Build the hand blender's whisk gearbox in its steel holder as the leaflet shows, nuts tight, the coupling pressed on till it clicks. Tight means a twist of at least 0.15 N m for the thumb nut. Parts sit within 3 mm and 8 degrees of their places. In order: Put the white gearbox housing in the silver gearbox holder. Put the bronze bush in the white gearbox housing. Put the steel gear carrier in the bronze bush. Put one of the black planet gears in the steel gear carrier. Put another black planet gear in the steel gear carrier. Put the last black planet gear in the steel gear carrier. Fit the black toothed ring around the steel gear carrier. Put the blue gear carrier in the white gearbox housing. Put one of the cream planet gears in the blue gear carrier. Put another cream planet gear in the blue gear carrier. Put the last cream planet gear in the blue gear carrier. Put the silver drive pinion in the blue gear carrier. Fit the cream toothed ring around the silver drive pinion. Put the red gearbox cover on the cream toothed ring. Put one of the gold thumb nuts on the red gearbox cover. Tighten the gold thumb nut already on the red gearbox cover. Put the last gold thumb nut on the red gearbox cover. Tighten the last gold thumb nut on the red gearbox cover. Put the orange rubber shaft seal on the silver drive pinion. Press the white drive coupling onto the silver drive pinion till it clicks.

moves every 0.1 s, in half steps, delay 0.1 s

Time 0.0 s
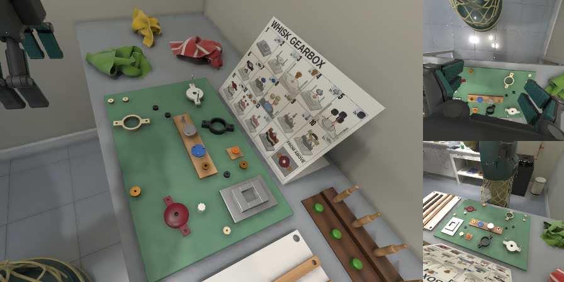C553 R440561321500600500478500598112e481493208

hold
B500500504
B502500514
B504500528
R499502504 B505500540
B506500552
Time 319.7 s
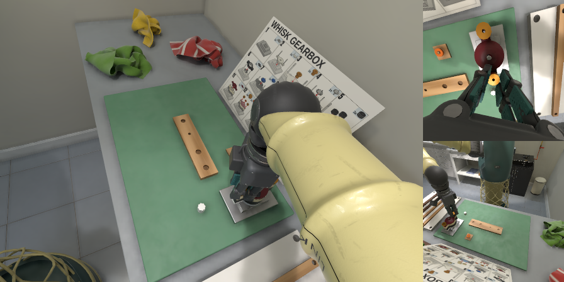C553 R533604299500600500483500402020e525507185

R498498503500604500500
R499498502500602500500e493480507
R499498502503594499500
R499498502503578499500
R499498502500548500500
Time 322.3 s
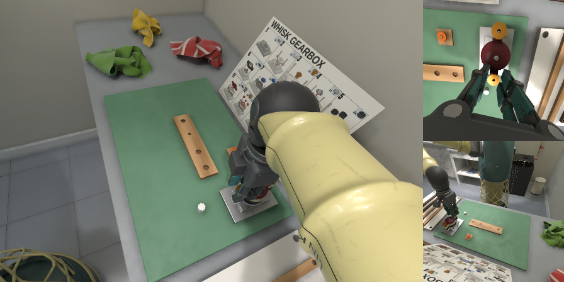C553 R533604299500600500530500405026e525508185

R500500500500402500500
R500502500500402500500
R499500502500400500500
R497498501500400500500
R497498501500402500500
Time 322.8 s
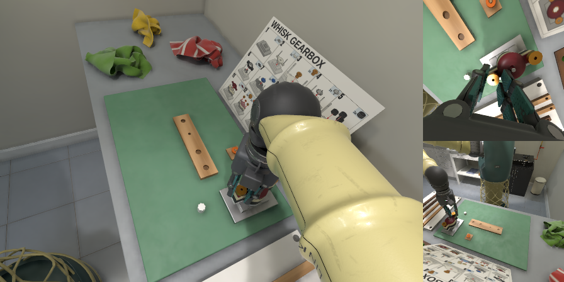C553 R533604299500600500595500470026e527514183

R500500500500402500500
R500500500500400500500
R499500502498402499500e505518496
R499498502499402497500
R498500499500400500500
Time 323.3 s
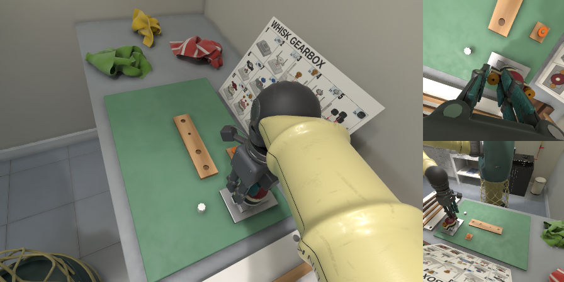C553 R533603299500600500580500560026e528518182

R498500499500402500500
R499500502500402500500
R498500503500400500500
R498500503500400500500
R498498499498402499500e504516498
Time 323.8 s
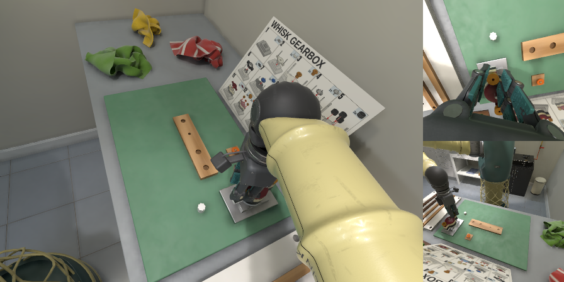C553 R533604299500600500497500600026e529521181

R499498497498402499500
R500500500500400500500
R500500500500400500500
R500500500500406500500
R499498502500416500500
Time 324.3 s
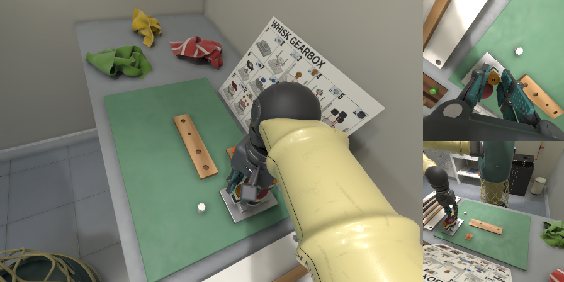C553 R533604299500600500418500557026e530524180

R499498502500436500500
R498500499500468500500
hold
hold
R499500502500500500487
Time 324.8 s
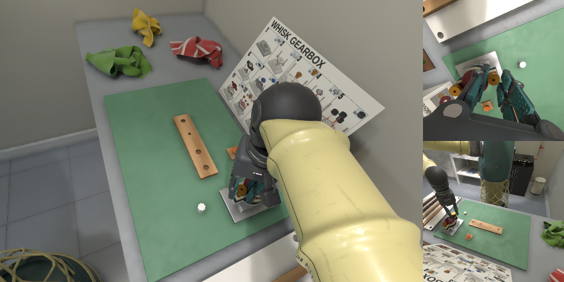C553 R533604299499600500402499521026e530525180

hold
hold
hold
R500498500499502497500
R500498500499524497500
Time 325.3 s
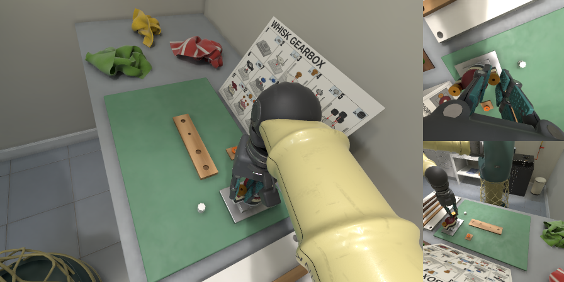C553 R533604299499600500402499521021e530525180

R499498502500556500500
R499498502500580500500e500498500
R499498502500592500500
R500498500500596500504
R500498500500598500500
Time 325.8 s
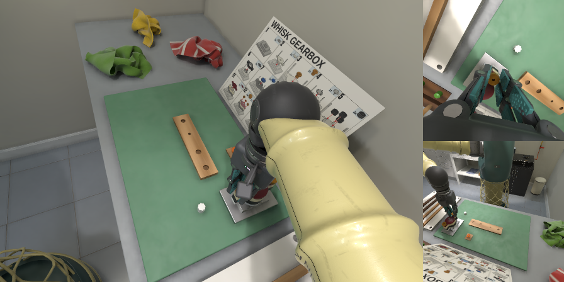C553 R533604299500600500435500576021e530524180

R499498502500600500500
R499498502500600500500
R499498502500598500500
R499498502501598498500e498494499
R499498502501598498500
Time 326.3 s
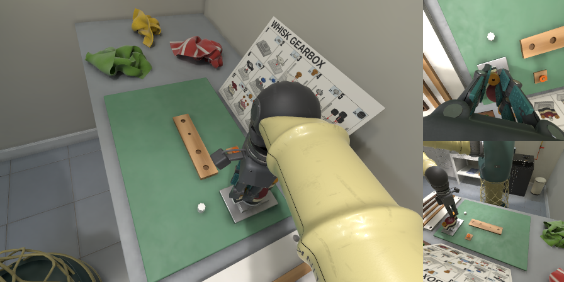C553 R533604299500600499524501597021e529520181

R499498502502600501500
R499498502502600501500
R499498502501598498500
R499498502500600500500
R499498502500598500500e497490501
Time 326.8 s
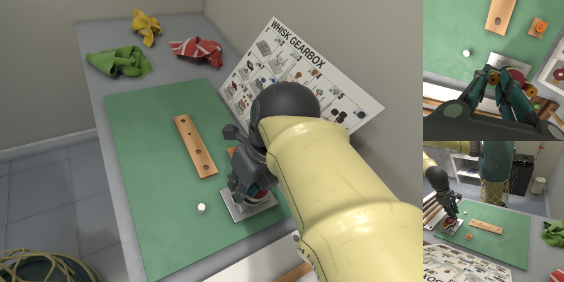C553 R533604299500600500593500536021e528517182

R499498502500598500500
R499498502501598498500
R499498502501600498500
R499498502502600501500
R499498502502598501500
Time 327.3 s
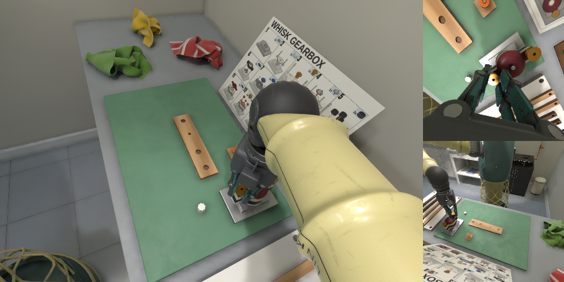C553 R533604299500600500583500445021e527513183

R499498502502598501500e496488502
R499498502500598500500
R499498502500602500500
R499498502501604498500
R500498500501604498500e493484503
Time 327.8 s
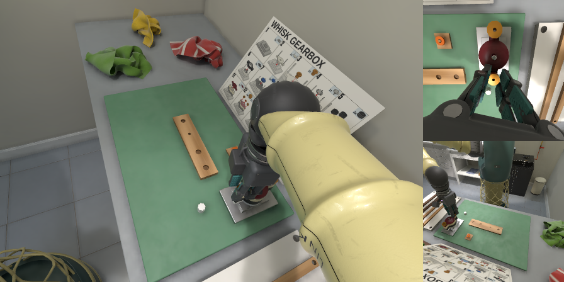C553 R533604299500600499503499400021e525508185

R500498500503604499500
R500498500502604501500
R499498502500604500500
R499498502500592500500
R499498502501578498500
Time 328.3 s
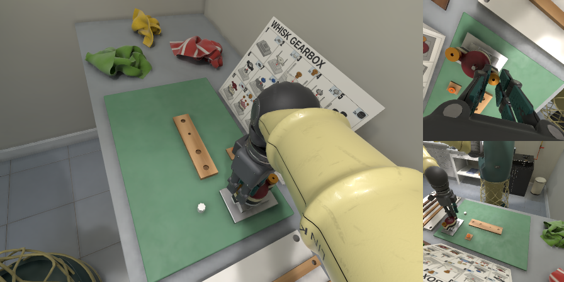C553 R533604299500600500418500443021e523502187

R499498502500548500500
R499498502500518500500e500500500
hold
hold
R499498502
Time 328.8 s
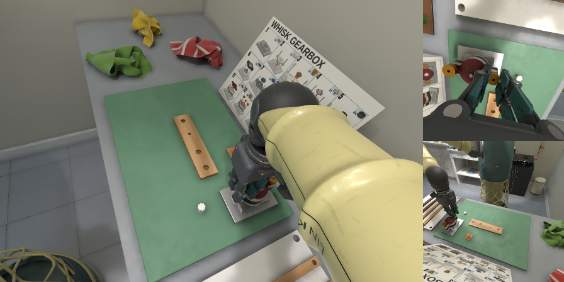C553 R533604299500600500405500469021e522500188

hold
hold
R499498502500500500510
R499498502500500500506
hold
